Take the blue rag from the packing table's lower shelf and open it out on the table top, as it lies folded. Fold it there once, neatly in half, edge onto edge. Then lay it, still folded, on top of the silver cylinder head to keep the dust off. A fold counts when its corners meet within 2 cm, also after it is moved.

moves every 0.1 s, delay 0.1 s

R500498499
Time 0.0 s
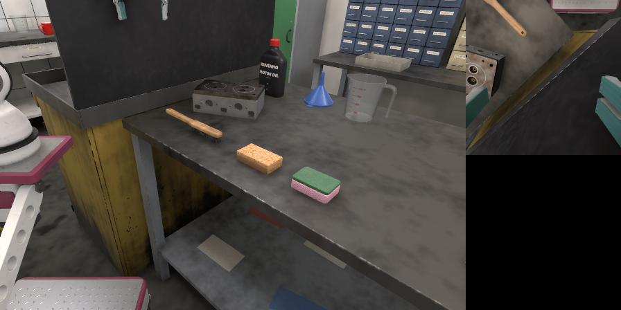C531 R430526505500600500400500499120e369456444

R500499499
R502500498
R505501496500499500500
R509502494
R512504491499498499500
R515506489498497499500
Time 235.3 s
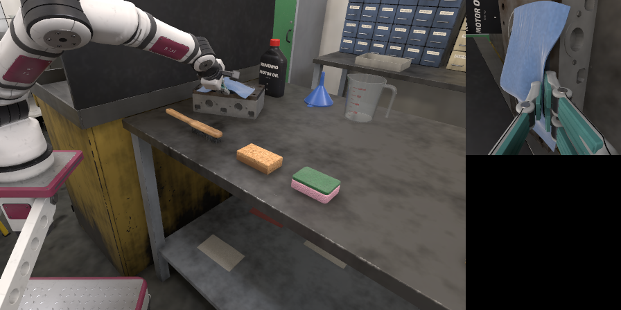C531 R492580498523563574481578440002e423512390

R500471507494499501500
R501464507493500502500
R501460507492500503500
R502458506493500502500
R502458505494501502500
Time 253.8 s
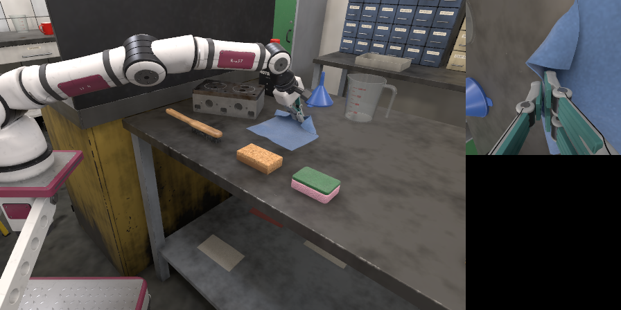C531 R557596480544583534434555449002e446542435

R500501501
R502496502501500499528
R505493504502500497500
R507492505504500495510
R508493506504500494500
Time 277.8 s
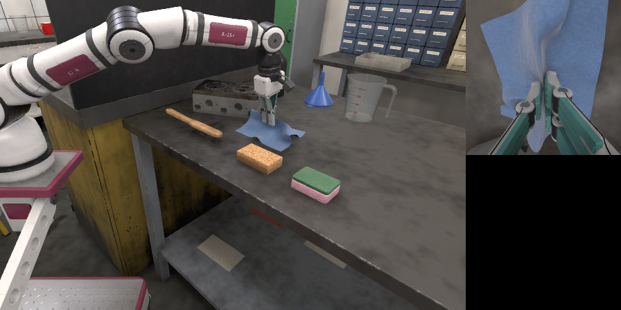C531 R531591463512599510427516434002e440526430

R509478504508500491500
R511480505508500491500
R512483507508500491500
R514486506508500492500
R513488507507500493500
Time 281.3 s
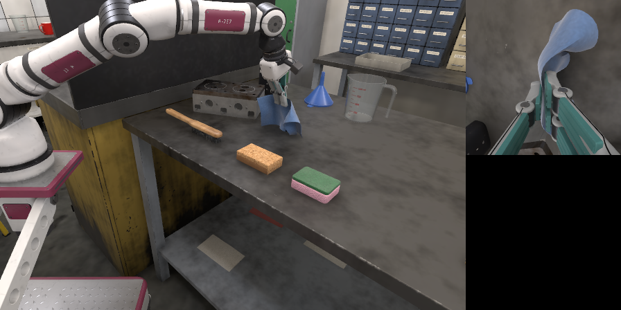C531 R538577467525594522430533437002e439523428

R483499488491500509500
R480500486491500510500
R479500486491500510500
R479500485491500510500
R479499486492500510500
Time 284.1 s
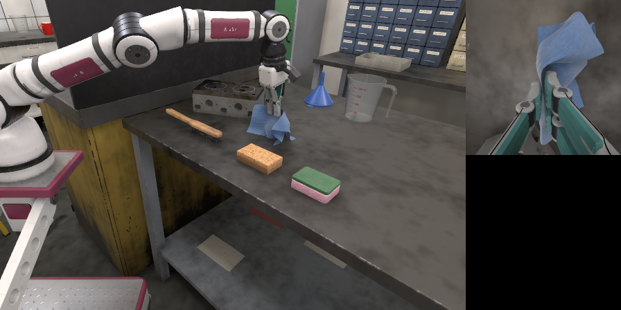C531 R535585464513598512427517434002e442531435

R507515509502500497500
R506514508502500498500
R504514508
R503511506501500499500
R502508504501500498500
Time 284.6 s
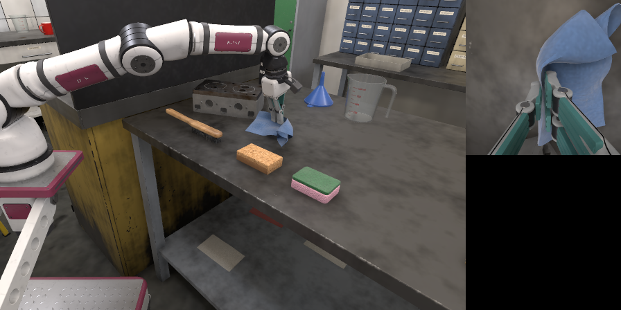C531 R538594470516598515428522435002e444537438

R500503501
hold
hold
hold
hold
R497490497501501501500
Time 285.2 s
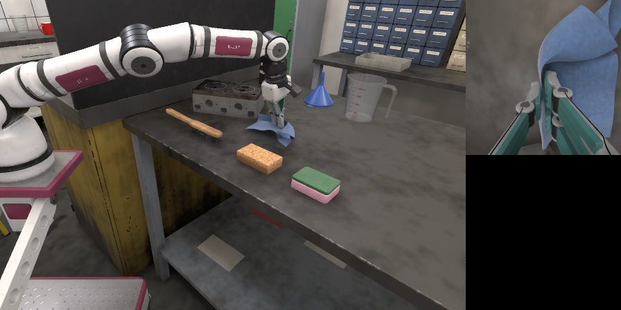C531 R539597471518597516428524435002e444537437

R494481495501502502500
R491473493501502503500
R489469492502503503500
R487467490504505505500
R486468489505507507500
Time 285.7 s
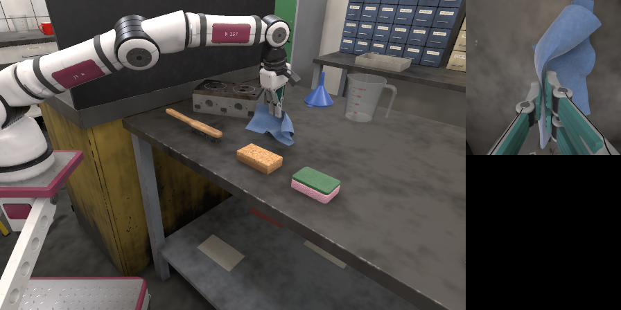C531 R535585468514597518424522439002e442532435

R485470489506509508500
R484472490507510508500
R485474490507511509500
R486477491508511509500
R488482492509510508500
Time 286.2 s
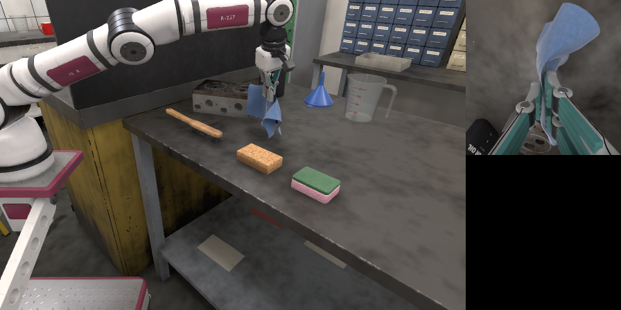C531 R528571463503596528411516456002e441528431

R489484491509510508500
R490488493510509508500
R491490493510509509500
R492491494510509509500
R493493494510509509500
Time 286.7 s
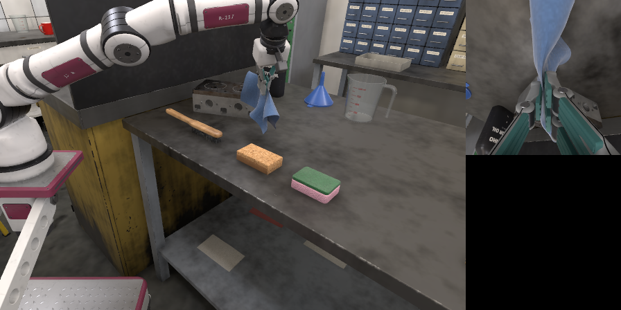C531 R523564459495590544403507476002e440527424

R493492493510509508500
R493493495510508508500
R493493495510508507500e495497475
R494495495509508506500
R495494495507506504500
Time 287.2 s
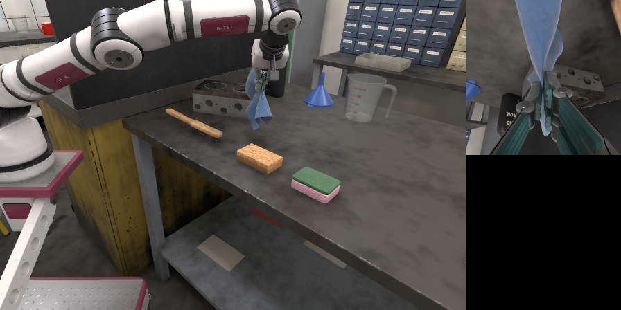C531 R520561456492579561400495492002e439526414

R496495497505504503500
hold
hold
hold
hold
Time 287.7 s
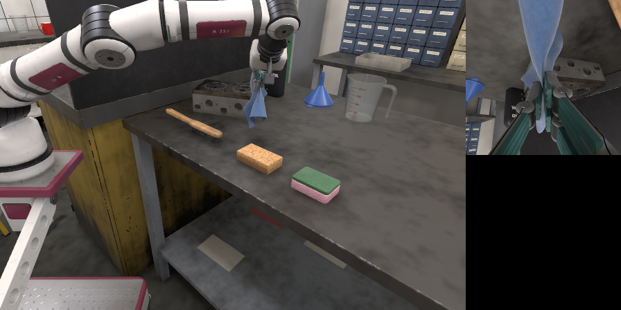C531 R519560455492575566400492497002e437525408

hold
hold
hold
hold
hold
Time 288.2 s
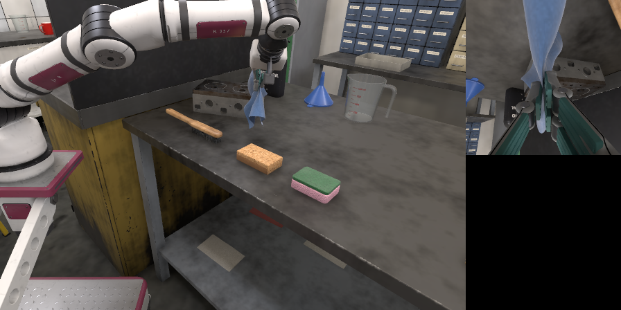C531 R519561455492575566400492497002e437525408

hold
hold
hold
hold
hold
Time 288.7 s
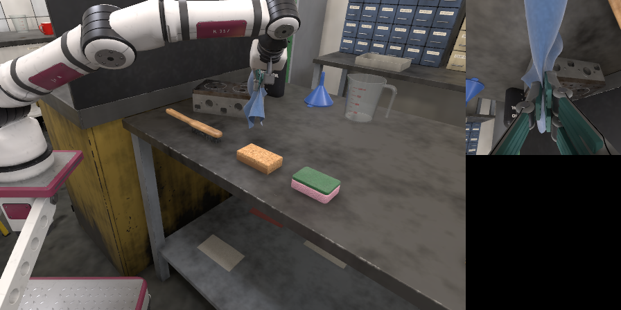C531 R519561455492575566400492497002e437525408

hold
hold
hold
hold
hold
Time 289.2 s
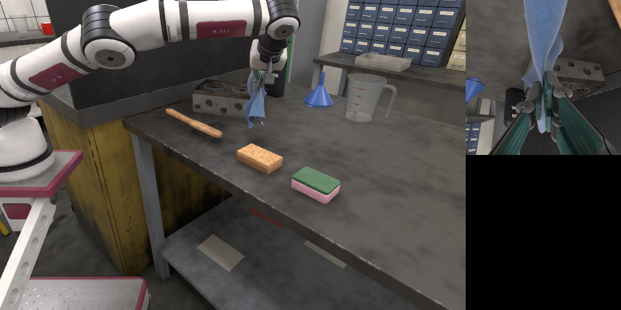C531 R519560455492575566400492497002e437525408

hold
hold
hold
R495498490498498499500
R491498478496495498500
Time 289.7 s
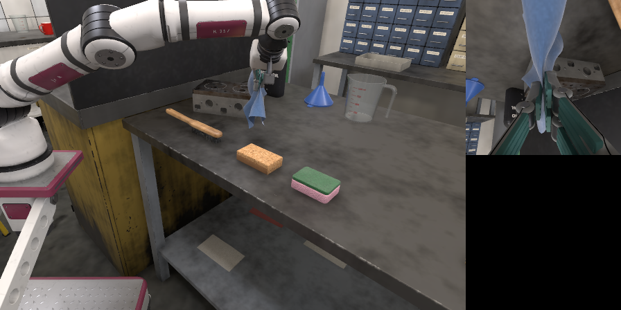C531 R519561455492575565400492496002e437525408

R488497467494493497500
R485497461491491496500
R483496457490489496500
R484496457491489496500
R484498458491490496500
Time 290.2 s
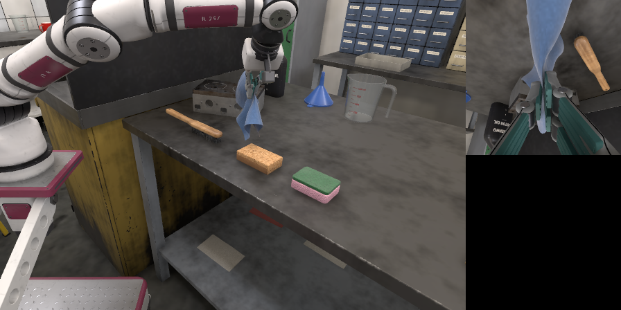C531 R512560436488584552402497481002e433520402

R483497457490490496500
R484498457491489496500
R486499458491489496500
R486501456491489495500
R486501457492489495500
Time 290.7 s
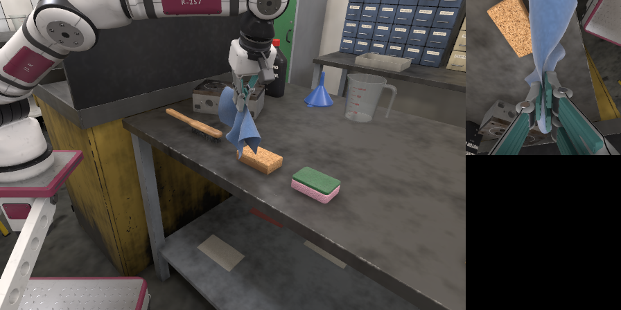C531 R504560412486593535407501462002e427513396

R486502457492489496500
R487502458492489496500e485493485
R487502457492490495500
R487503456492490495500
R487507459492489496500
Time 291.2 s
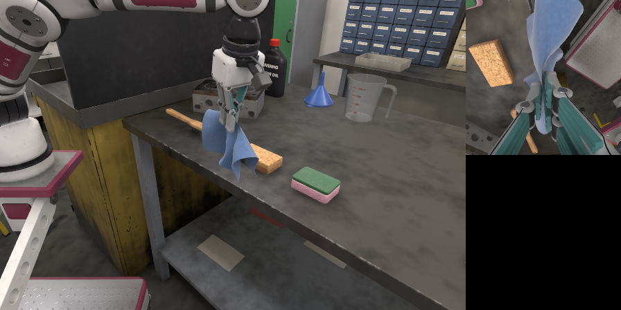C531 R498562388490598518417502444002e418508387

R488513462492490495500
R492523472493493495500
R495534484494496496500
R498540494496498497500
R499540500497500497500
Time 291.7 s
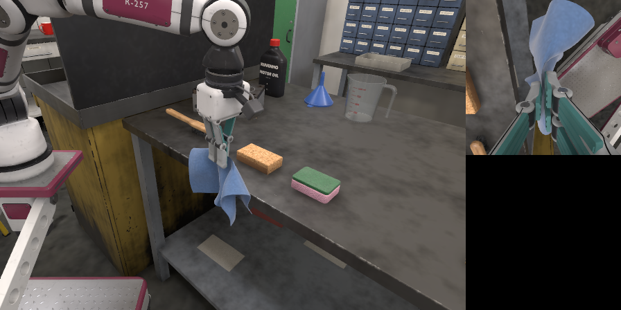C531 R493576374495600505426500433002e410504381

R500537501497500497500e500505494
R500531501497500497500e501506494
R499524500
R499516501499500499500
R499507500
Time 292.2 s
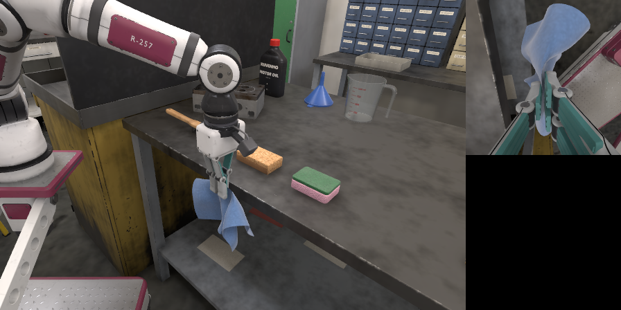C531 R494594374499600501426500433002e410506378

hold
hold
R500498500
hold
hold
